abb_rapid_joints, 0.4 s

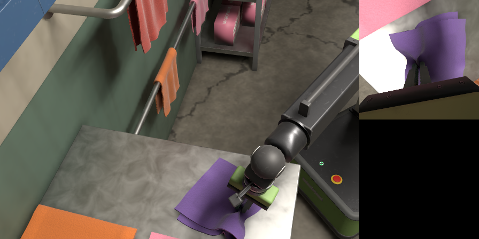R joints -19 273 -12 -88 -10, 826 208 902, 10 -19 -98, 47 -86 21, 8. Torso joints 652. Camera 1143 637 1914, -24 -59 -77, -87 48 -9
MoveAbsJ [-18.9,273.2,-12.2,-88.1,-9.5], vmax, fine, tool0;
g_MoveTo 8.0;
Set_torso [652.4];

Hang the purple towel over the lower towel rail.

MoveAbsJ [-24.0,265.9,-33.9,-87.6,-3.9], vmax, fine, tool0;
g_MoveTo 5.4;
